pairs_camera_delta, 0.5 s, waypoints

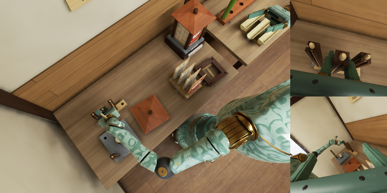R 508 -330 782, -95 30 -3, -26 -76 60, 110. L -241 78 1010, -48 -35 80, 77 -61 19, 24. Base. Camera 1215, 1 -29 -96

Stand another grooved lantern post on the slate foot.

R: position x=+1 y=+1 z=+0 | L: position x=+9 y=+96 z=-40 rotation rx=+0.0 ry=+0.2 rz=+0.8 grip=-24 | base forward=+0 left=+0 turn_left=+0.0
